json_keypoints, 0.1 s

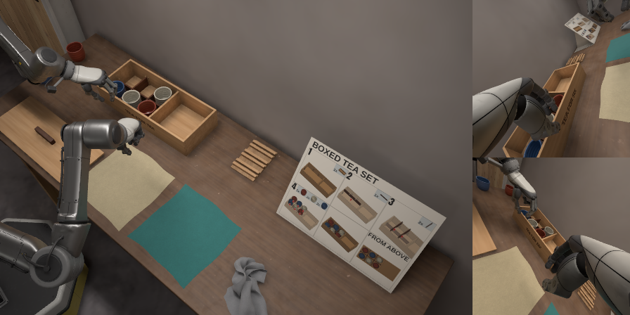R 600 -370 222, 0 0 -100, 82 58 0, 21, tips 16 32 134, 25 69 135, 7 69 135, -11 43 71. L 673 -80 153, 18 -12 -98, -81 55 -21, 21, tips 15 -32 134, 26 -69 135, 7 -69 135, -11 -43 71. Base. Camera 342 -1182 1300, 36 43 -83, 75 -66 -2
{"right": {"points": [600.2, -369.7, 342.4, 583.2, -381.3, 222.4, 616.4, -357.9, 222.3], "thumb": [15.6, 32.3, 133.9], "index": [25.5, 69.3, 135.3], "middle": [7.2, 68.8, 134.8], "ring": [-10.6, 43.3, 71.2]}, "left": {"points": [651.7, -66.0, 270.0, 656.2, -68.5, 148.4, 689.3, -91.1, 157.0], "thumb": [15.5, -31.9, 134.1], "index": [25.9, -68.8, 135.0], "middle": [7.0, -69.4, 135.4], "ring": [-10.8, -43.3, 71.2]}, "base": [0.0, 0.0, 0.000]}

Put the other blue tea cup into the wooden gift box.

{"right": {"points": [600.3, -369.7, 342.3, 583.3, -381.4, 222.4, 616.5, -358.1, 222.2], "thumb": [15.7, 31.8, 134.0], "index": [25.5, 69.1, 135.3], "ring": [-10.6, 43.3, 71.3]}, "left": {"points": [642.7, -33.6, 268.1, 646.7, -35.9, 146.5, 679.9, -58.6, 154.9], "thumb": [15.2, -31.8, 134.7], "index": [25.9, -68.9, 135.0], "middle": [7.0, -69.5, 135.4], "ring": [-10.7, -43.3, 71.3]}}
